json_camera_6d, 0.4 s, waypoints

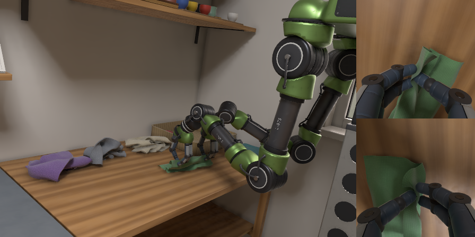R 123 170 1431, -14 96 24, 68 27 -68, 0, tips 0 -8 142, 12 9 145, -12 10 145. L 4 178 1327, -15 96 24, -82 -25 51, 0, tips 0 6 143, 12 -7 145, -12 -8 145. Base. Camera 533, 13 -96 -23
{"right": {"position": [0.123, 0.170, 1.431], "rotation": [0.717, -0.072, 0.694, 0.683, 0.271, -0.678], "gripper": 0.000, "thumb": [0.000, -0.008, 0.142], "index": [0.012, 0.009, 0.145], "middle": [-0.012, 0.010, 0.145]}, "left": {"position": [0.004, 0.178, 1.327], "rotation": [-0.553, 0.120, -0.824, -0.820, -0.253, 0.514], "gripper": 0.000, "thumb": [0.000, 0.006, 0.143], "index": [0.012, -0.007, 0.145], "middle": [-0.012, -0.008, 0.145]}, "base": [0.000, 0.000, 0.000]}

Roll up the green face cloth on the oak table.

{"right": {"position": [0.121, 0.109, 1.426], "rotation": [0.696, -0.079, 0.713, 0.682, 0.382, -0.623], "gripper": 0.000, "thumb": [0.000, -0.003, 0.141], "index": [0.012, 0.004, 0.143], "middle": [-0.012, 0.005, 0.143]}, "left": {"position": [0.012, 0.120, 1.313], "rotation": [-0.547, 0.141, -0.825, -0.805, -0.360, 0.472], "gripper": 0.000, "thumb": [0.000, 0.002, 0.142], "index": [0.012, -0.002, 0.143], "middle": [-0.012, -0.003, 0.144]}, "base": [0.000, 0.000, 0.000]}
